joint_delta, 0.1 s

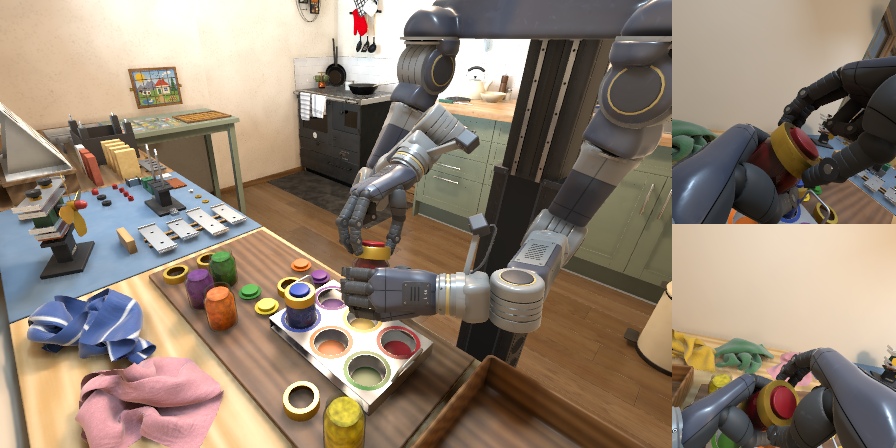R joints 5 26 -63 119 -22 -95 72, 435 28 234, 34 29 -89, 93 -25 28, 49, tips 10 15 124, 25 78 125, 6 79 125, -10 43 56, -22 42 51. L joints 82 -13 -69 99 68 -68 -22, 451 9 174, 4 -92 -39, -95 9 -30, 17, tips 15 -29 122, 21 -64 124, 4 -57 122, -12 -60 120, -28 -63 109. Torso joints 641. Base. Camera 757 375 524, -52 -72 -47, -81 59 0

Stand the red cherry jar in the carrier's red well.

R501500502500502499501485t518537490i497483496m500482495r500500500l500500500 L495486516502499502489486t501486496i499506499m500500500r500501500l500500500 B500500500
